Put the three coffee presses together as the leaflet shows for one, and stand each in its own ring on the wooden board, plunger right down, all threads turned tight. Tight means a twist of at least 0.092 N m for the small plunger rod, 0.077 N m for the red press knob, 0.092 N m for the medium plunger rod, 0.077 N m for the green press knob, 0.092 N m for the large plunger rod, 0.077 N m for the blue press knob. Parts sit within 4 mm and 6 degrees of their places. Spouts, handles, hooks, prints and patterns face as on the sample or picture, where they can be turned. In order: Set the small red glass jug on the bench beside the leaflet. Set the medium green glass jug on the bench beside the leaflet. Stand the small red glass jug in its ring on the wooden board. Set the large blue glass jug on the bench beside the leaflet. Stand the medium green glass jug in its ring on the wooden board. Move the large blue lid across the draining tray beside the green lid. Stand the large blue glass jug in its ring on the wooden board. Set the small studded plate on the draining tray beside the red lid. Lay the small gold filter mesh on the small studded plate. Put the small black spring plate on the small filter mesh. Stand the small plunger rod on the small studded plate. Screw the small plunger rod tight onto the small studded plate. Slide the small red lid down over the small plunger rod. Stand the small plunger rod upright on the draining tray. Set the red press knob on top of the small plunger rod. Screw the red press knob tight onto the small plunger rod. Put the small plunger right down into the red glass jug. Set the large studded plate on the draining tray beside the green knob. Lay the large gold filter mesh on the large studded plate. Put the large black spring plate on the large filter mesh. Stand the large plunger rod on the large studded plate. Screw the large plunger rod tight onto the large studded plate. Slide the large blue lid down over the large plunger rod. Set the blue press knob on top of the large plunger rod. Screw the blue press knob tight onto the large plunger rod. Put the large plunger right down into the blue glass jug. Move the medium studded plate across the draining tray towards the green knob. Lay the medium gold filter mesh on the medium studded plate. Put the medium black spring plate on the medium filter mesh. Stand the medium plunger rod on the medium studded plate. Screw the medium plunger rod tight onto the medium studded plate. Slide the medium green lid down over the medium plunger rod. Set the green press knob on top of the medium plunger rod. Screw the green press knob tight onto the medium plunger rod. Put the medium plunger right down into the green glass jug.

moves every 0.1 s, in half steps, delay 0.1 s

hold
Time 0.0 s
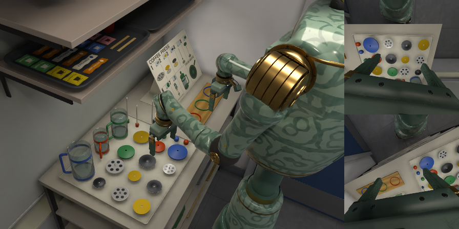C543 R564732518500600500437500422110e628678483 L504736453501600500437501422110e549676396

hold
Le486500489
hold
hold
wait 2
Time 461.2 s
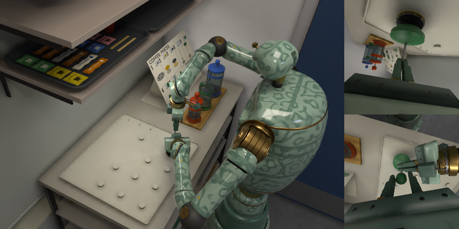C543 R517754500500600500510500400035e558680555 L517773503491547588401500489005e533747383

R500498500500386500500
R502498499502386499500
R500500500502386499500
R500500500500386500500
R500500500500386500500
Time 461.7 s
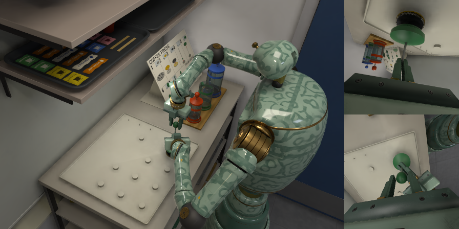C543 R517754500500600500591500458035e558690558 L517773503491547588401500489005e533747383

R502498499500386500500
R500498500502386499500
R500500500502386499500
R500500500500386500500
R500500500500386500500
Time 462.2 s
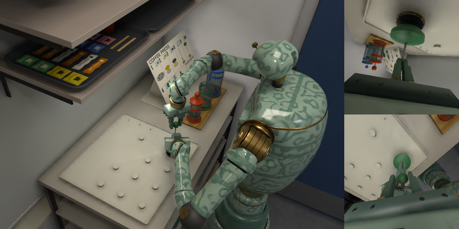C543 R517754500500600500582500557035e558700558 L517773503491547588401500489005e533747383

R500498500500386500500
R500498500502386499500
R500500500502386499500
R502500499500386500500e504542489
R502500499500386500500
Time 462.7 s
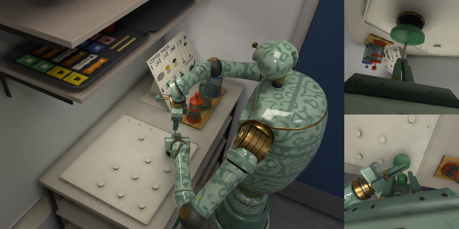C543 R517754500500600500491500600035e559709557 L517773503491547588401500489005e533747383

R500498500500386500500
R499498498500386500500
R500500500500386500500e506538482
R500500500501392502500
R500500500501432502500
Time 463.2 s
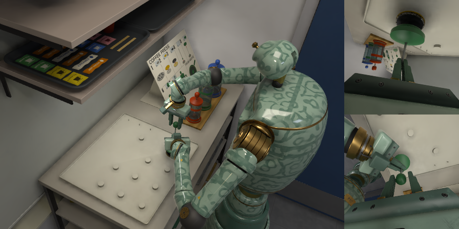C543 R517754500500600500410500543035e560719554 L517773503491547588401500489005e533747383

R500500500502474499500
hold
R500498500500500500486
hold
hold
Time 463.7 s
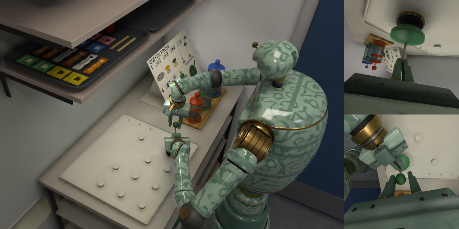C543 R517754500500600500403500523026e561721552 L517773503491547588401501489005e533747383

R498500501
R498500501501510502500
R498500501501548502494
R498500501500588500500e497476515
R501500502498610501500
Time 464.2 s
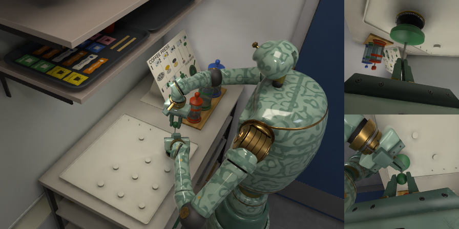C543 R517754500500600500410500544026e560720553 L517773503491547588401501489005e533747383

R500500500498616501500
R500500500500616500500e496464514
R500500500500616500500
R502500499500614500500
R502502499498614501500e496468508
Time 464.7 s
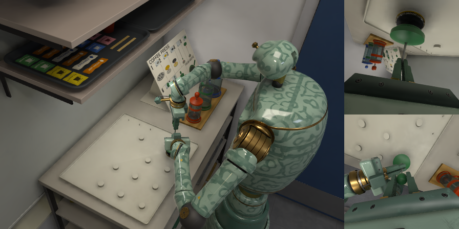C543 R517754500500600500493500600026e559711557 L517773503491547588401500489005e533747383

R502502499498614501500
R503502498498614501500
R500502497498614501500
R502502496498614501500
R500502497498614501500
